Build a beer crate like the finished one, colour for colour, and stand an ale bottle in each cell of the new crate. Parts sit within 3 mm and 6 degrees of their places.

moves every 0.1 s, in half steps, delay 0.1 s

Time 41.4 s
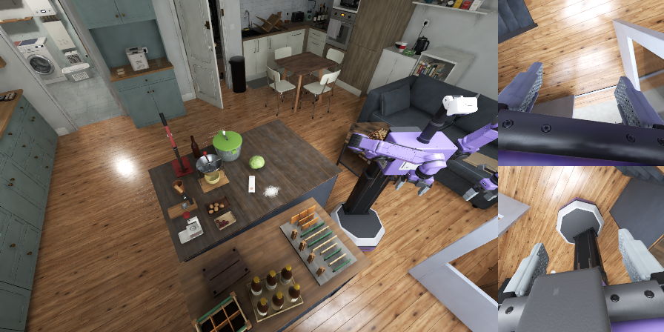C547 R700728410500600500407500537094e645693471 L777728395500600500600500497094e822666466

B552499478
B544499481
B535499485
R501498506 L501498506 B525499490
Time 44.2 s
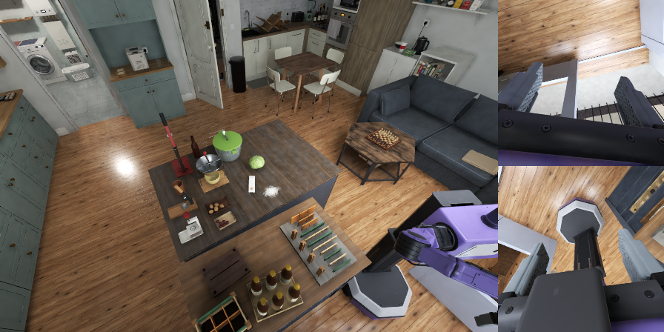C547 R702728269500600501405500530094e643693327 L780728261500600500600500505094e819666336

B505500494
B510500485
B518500476
B525499469
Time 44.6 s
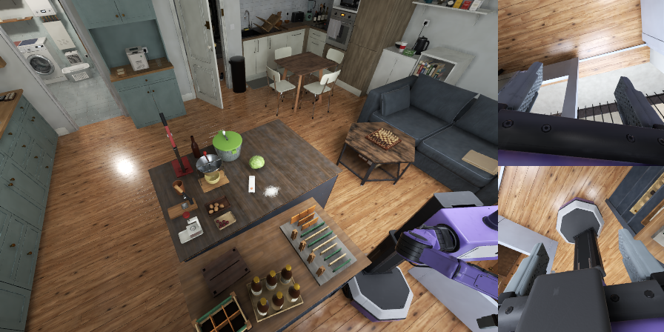C547 R701727269500600500405500531094e642693325 L778727259500600500600500504094e819666331

B532499462
R497502493 B538499455
L497500498 B544498449
B549497441
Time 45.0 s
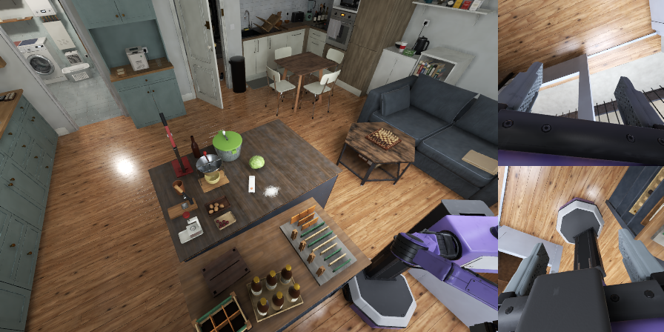C547 R690728262500600500409500541094e638693325 L766728244500600500600500493094e814666312

B553497436
R495502497 B558496431
B562496426
R497502498 L497502498 B565495423
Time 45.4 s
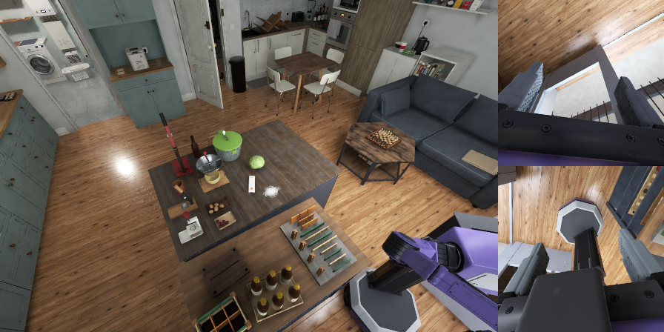C547 R669727255500600500418500558094e630693326 L740727222500600500597500474094e801666280

B567495421
B569495418
B570494417
B570494416
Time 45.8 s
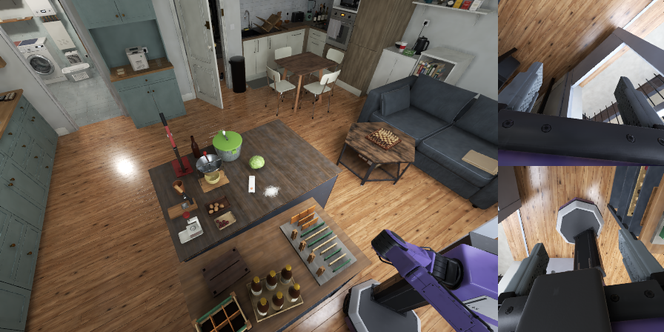C547 R642728250500600500434500575094e621693329 L703728201500600500588500452094e776666243

B570494418
R498500503 B569494420
B567494421
B564495425
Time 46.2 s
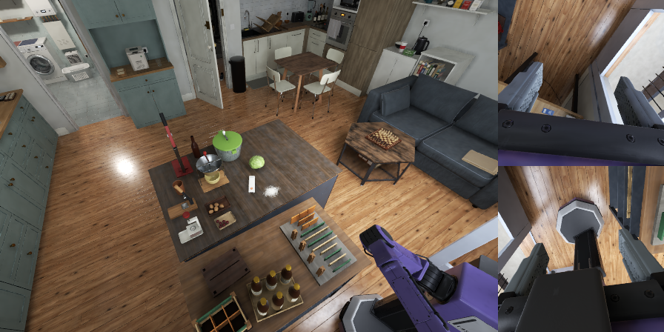C547 R612728252500600500455500589094e612693334 L660728190500600500573500431094e740666213

B561495430
B557496433
B553496438
B548496444
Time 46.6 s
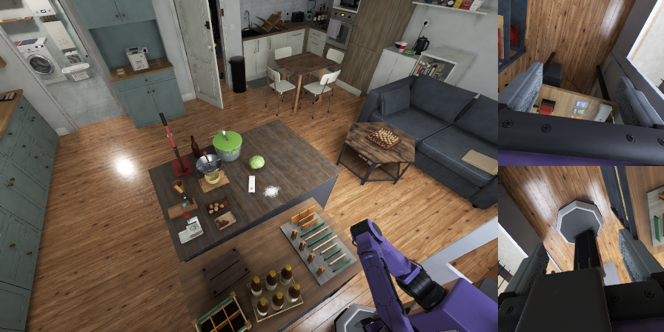C547 R588728261500600500476500597094e606693340 L620728189500600500556500417094e704666194

L503498502 B542497451
B536498460
R504498500 B530498468
L507498500 B524498475
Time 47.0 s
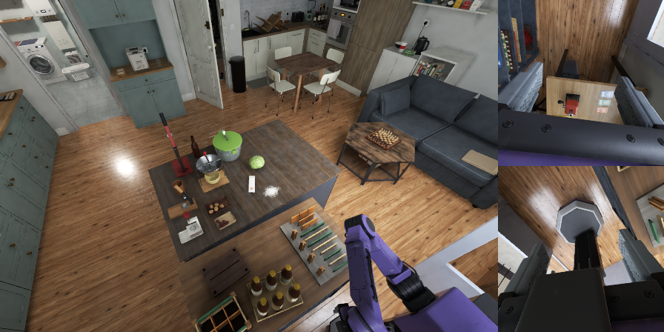C547 R571728270501600500492500600094e602693346 L592728195500600500542500409094e676666185

B517499484
R504498498 L506498499 B509499493
hold
hold
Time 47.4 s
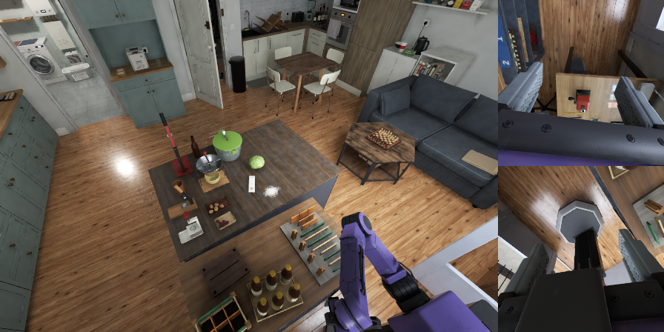C547 R565728274501600500498500600094e600693348 L582728197500600500537500407094e665666183

hold
hold
hold
hold
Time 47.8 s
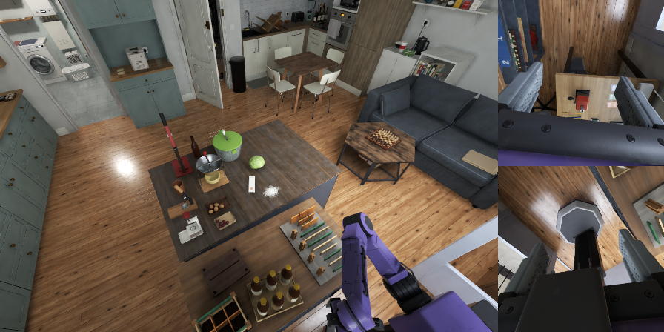C547 R566727274500600500497500600094e600693347 L583728197500600500537500407094e665666183

hold
hold
hold
hold
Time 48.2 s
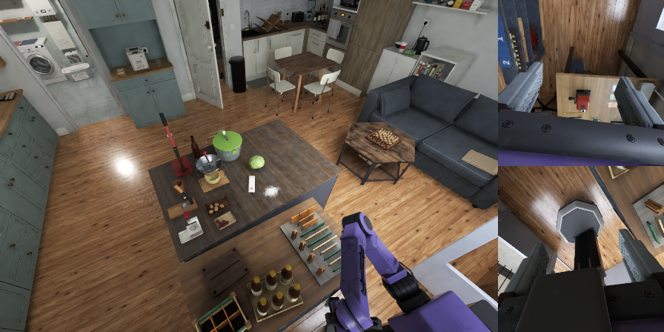C547 R566728274500600500498500600094e601693348 L582728197500600500537500407094e665666183

hold
B500500500
B504500498
B513500494
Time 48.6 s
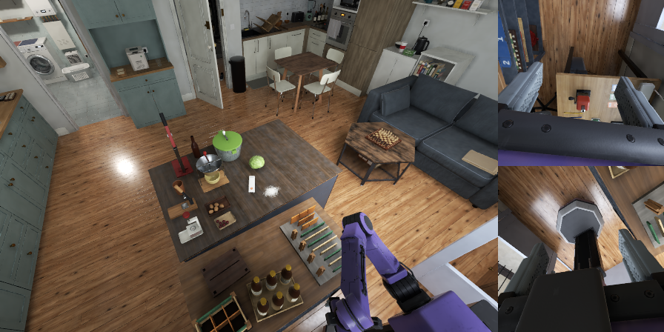C547 R566728274500600500498500600094e601693348 L582728198500600500537500407094e665666183

B525500491
B536500491
B546500488
B554500483
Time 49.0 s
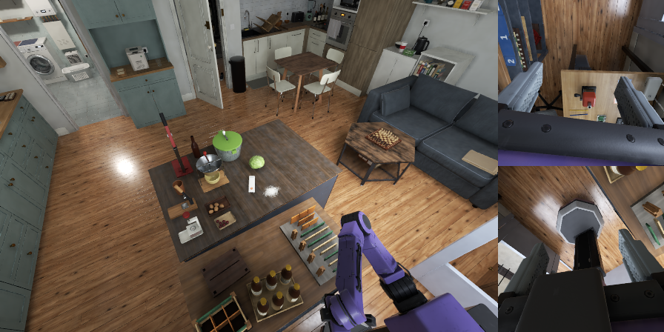C547 R559727276500600500502500600094e596693348 L573727199499600500533500405094e653666181

B561500479
B565500476
R501500503 B567500473
L498500503 B566500472
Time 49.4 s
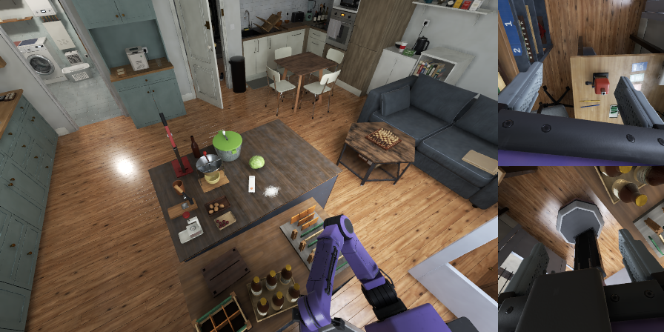C547 R536727276500600500509500600094e579693345 L544728198500600500526500403094e624666175

B564500472
B559500473
B553500475
B544500478
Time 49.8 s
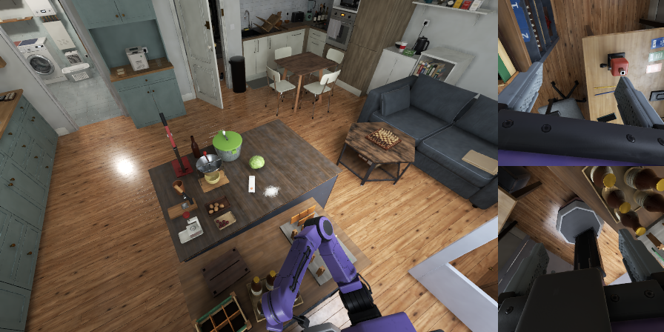C547 R511728279500600500517500599094e560693345 L513728201500600500518500402094e592666171

B534500482
B523500488
L510496499 B511501494
B503501496
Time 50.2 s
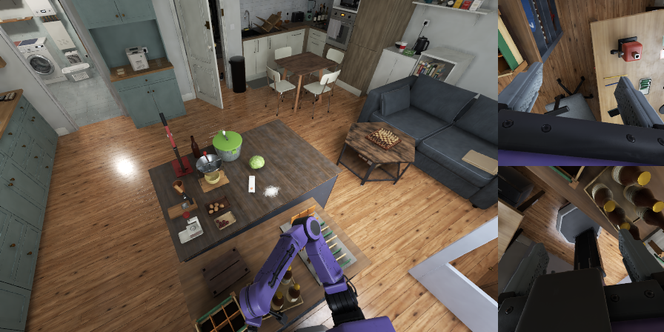C547 R498728282501600500522500598094e550693345 L496728204500600500513500401094e573666170

R508496498 B499501493
B499501487
B500501481
B501501476
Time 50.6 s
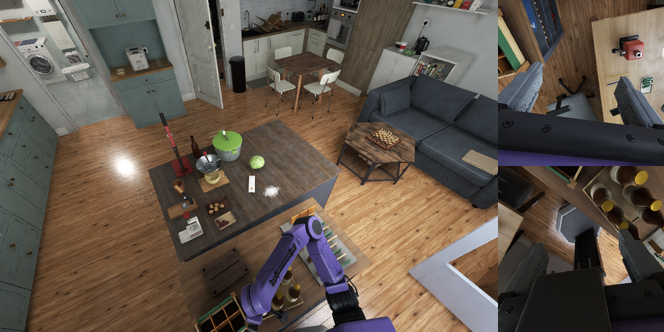C547 R500727284500600500524500597094e552693346 L496727205500600500511500401094e572666171

L493502503 B500501471
B500501466
R504498500 B500501461
R506498502 B500501456
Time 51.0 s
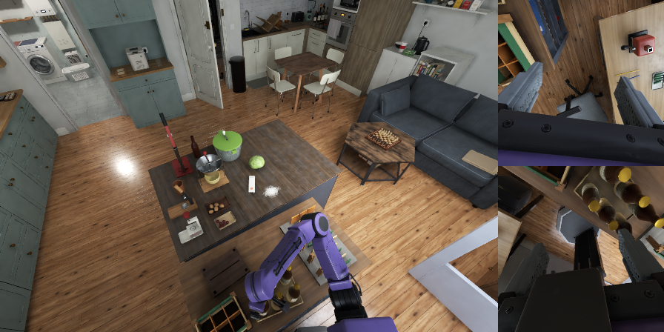C547 R503728293500600500532500595094e561693350 L493728215500600500503500400094e566666174

L502500501 B500501451
B500501447
B500501442
B500501438
